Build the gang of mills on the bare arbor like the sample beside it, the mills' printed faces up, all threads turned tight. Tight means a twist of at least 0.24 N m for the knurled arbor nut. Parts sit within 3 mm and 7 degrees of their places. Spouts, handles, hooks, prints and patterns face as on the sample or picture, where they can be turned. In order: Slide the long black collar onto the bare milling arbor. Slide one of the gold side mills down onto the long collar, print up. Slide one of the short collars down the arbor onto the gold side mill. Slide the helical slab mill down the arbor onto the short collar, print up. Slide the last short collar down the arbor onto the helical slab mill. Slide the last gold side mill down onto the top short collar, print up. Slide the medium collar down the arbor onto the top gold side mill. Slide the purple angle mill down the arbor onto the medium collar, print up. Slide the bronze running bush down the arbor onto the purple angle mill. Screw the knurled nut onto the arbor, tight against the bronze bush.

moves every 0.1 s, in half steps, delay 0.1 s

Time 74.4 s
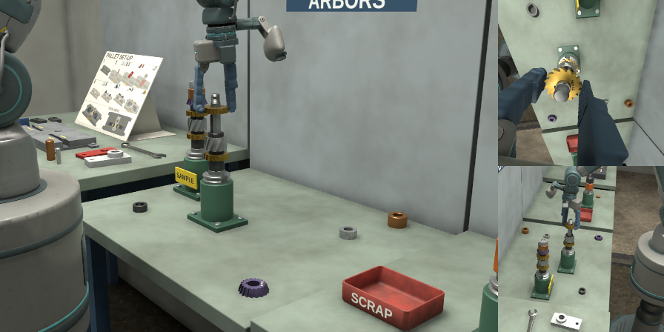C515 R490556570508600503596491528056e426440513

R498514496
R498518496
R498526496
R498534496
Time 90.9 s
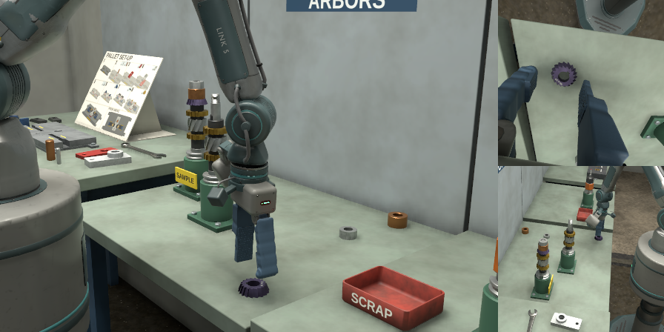C515 R499609489496600508453491588068e464458483

hold
R497512498
R498526496
R499540497
R500544500
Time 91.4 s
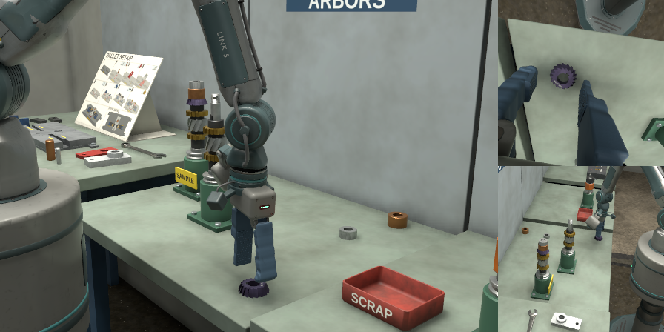C515 R499613488496600508453491588068e467461483

R497536501
R497524501
hold
R497502501
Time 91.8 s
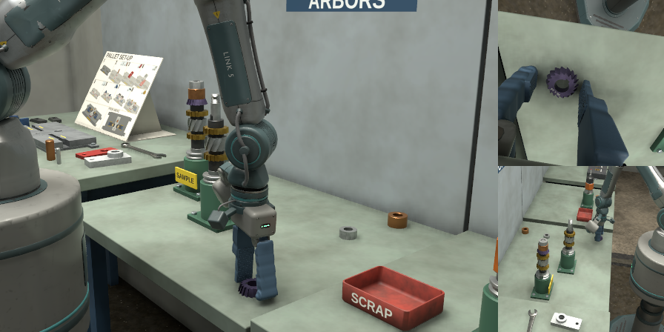C515 R499620488496600508453491588068e471466483

hold
hold
hold
R497498501500500500460
R497498501500500500460
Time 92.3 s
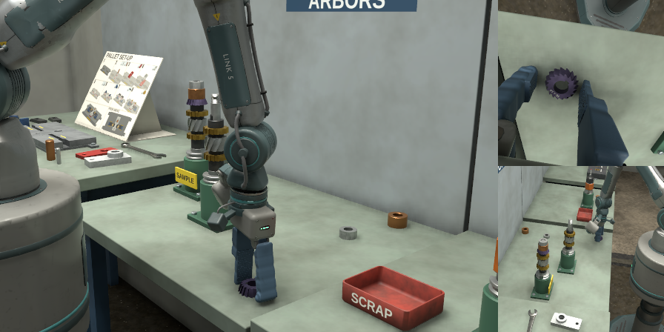C515 R499620488496600508453491588068e471466483

R497498501500500500460
R499500502500500500460
R499500502500500500490
R499500502500500500490
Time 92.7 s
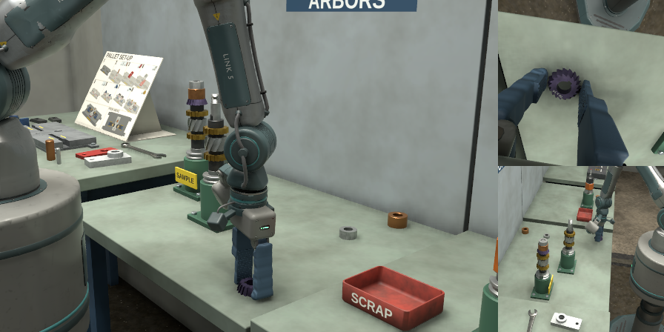C515 R499620488496600507454492588054e471466483

R497492501500500500490
R497480501
R495458509500498500500
R490438524500492500500
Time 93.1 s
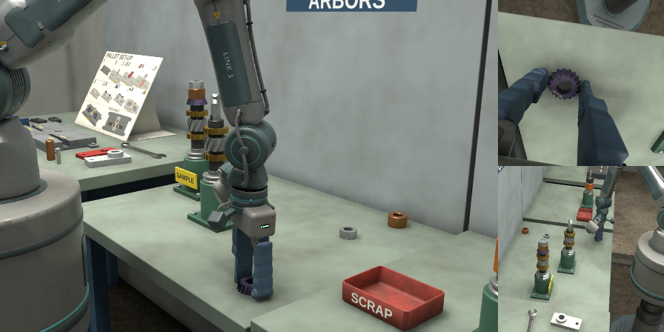C515 R499617489496600508453491588054e469463483

R485422543500488500500
R479414557500484500500
R477408564500482500500
R477406564502480501500
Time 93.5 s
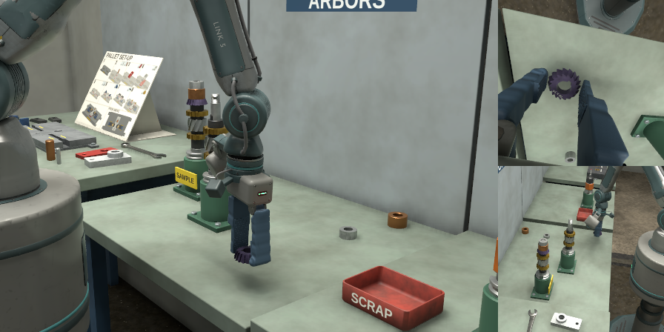C515 R496603497496600507446492584054e456451489

R478404562502480501500
R478404559503478499500
R478402559501476498500
R479402557502476501500
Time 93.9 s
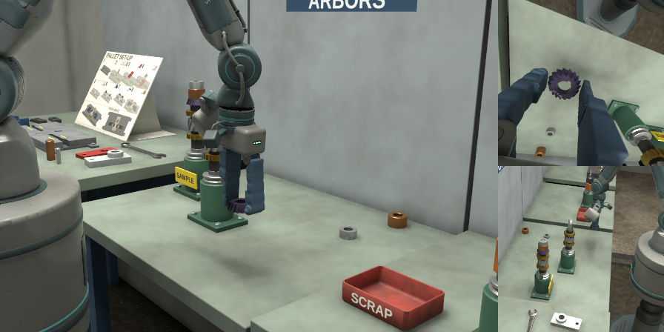C515 R492584509495600507434492575054e439441493

R481402561502476501500
R480404563502476501500
R480408567500474500500
R478414573500474500500
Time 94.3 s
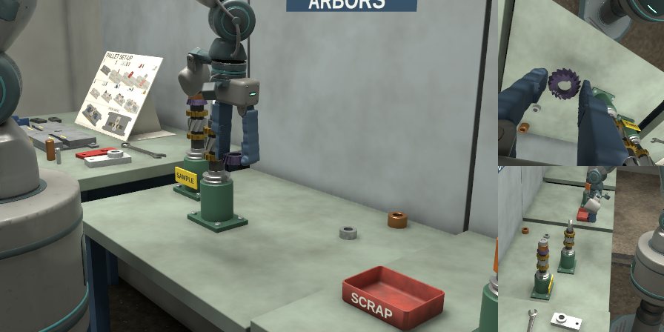C515 R488565522494600506423492563054e425435494

R477422580501476503500
R475430586501478503500
R474438592502480501500
R472448598500480500500
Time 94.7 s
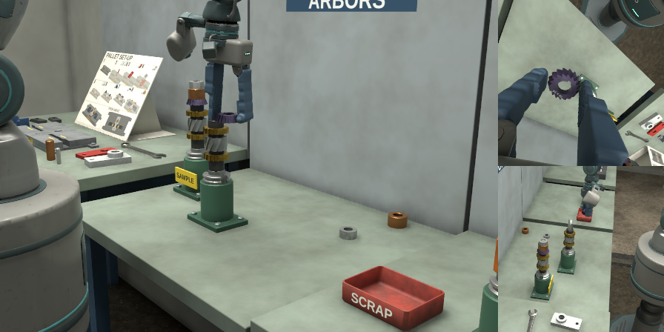C515 R484550538493600504413492549054e419433497

R470456602502482501500
R471466604502482501500
R472474598502486501500
R475484586500490500500
